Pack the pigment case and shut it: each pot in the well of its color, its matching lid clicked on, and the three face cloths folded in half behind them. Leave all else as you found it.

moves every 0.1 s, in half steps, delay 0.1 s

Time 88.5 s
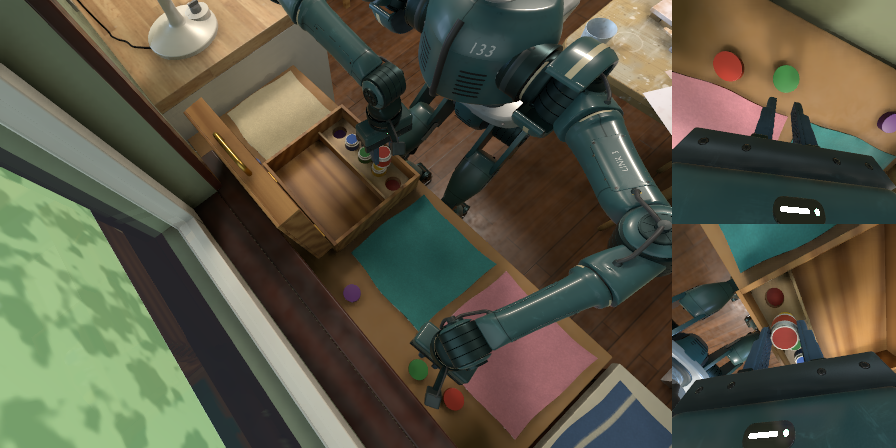C569 R510674354503600494413500452036e463604415 L527694243489598487424500565022e599625285

R521562484
R513558490
R508544494
R503524498
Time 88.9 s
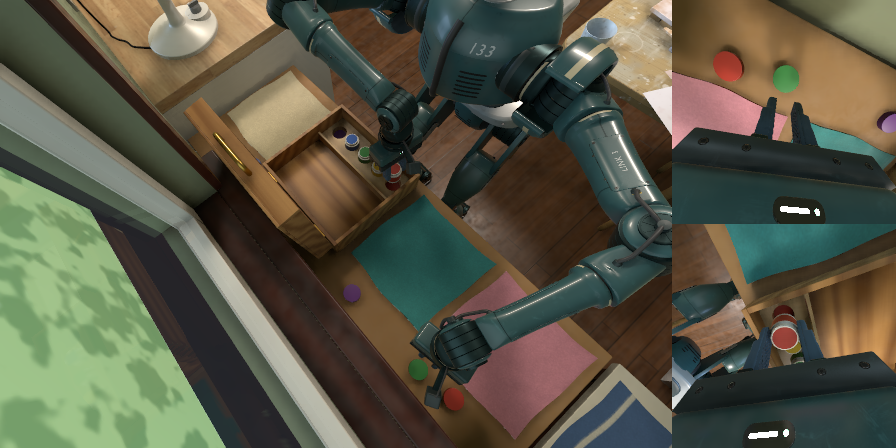C569 R516686350504600495416500446036e466611407 L527694243489598487424500565022e599625285

hold
hold
hold
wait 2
R500510503
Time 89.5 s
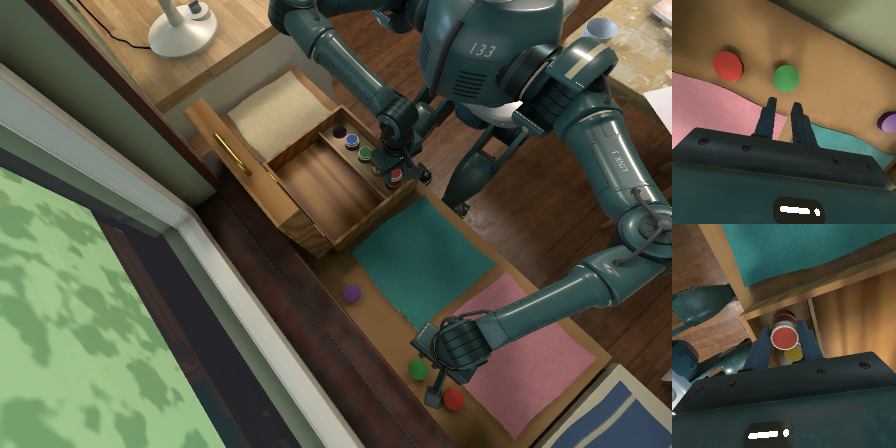C569 R516689350504600495416500446036e466612405 L527694243489598487424500565022e599625285

R501520504
R502524503
R501522502e500502497
R500514500
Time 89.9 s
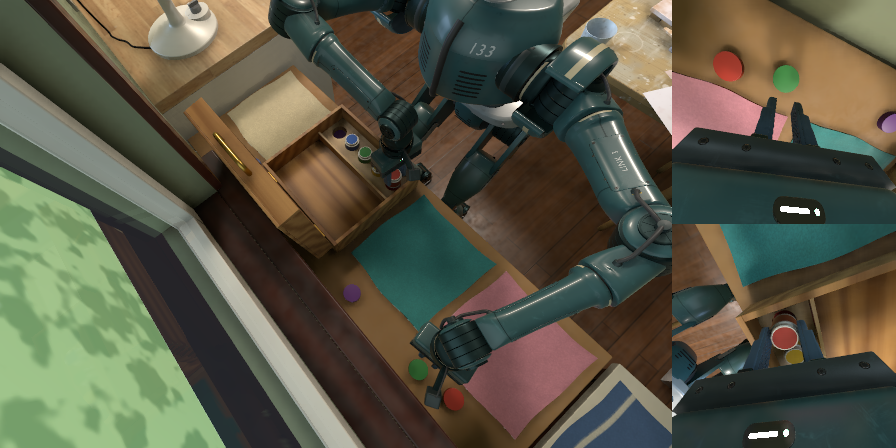C569 R516692351504600495416500446036e465614405 L527694243489598487424500565022e599625285

hold
hold
hold
R500506500
R500510500
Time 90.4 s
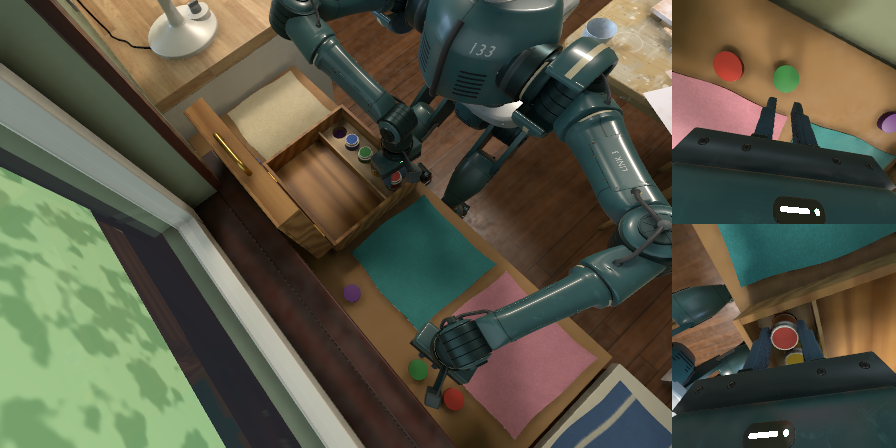C569 R516694351504600495416500446036e466614404 L527694243489598487424500565022e599625285

R500512500
R500512500
R500512500
R500510500
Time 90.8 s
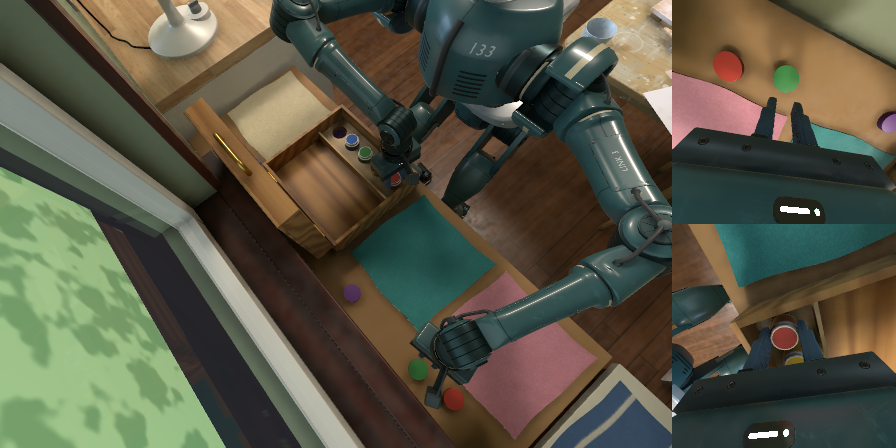C569 R516697351504600495416500446036e466615404 L527694243489598487424500565022e599625285

R500506500
hold
hold
R500500500500500500510
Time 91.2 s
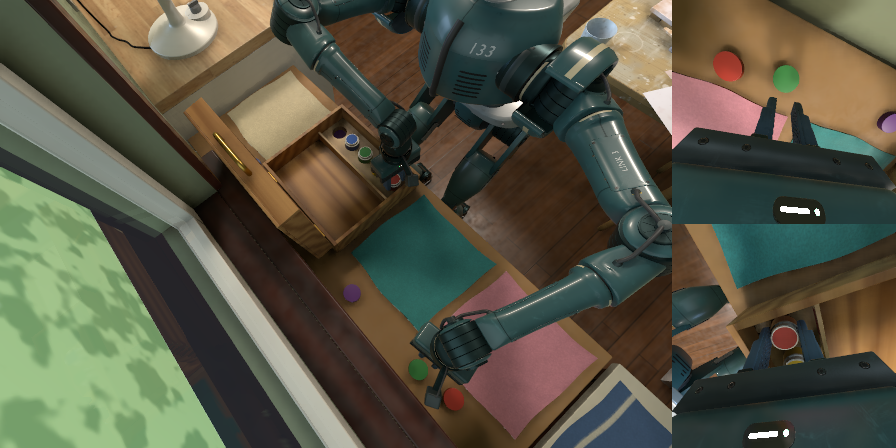C569 R516698351504600495416500446036e466616403 L527694243489598487424500565022e599625285

R500500500500500500507
hold
hold
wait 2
R500490500
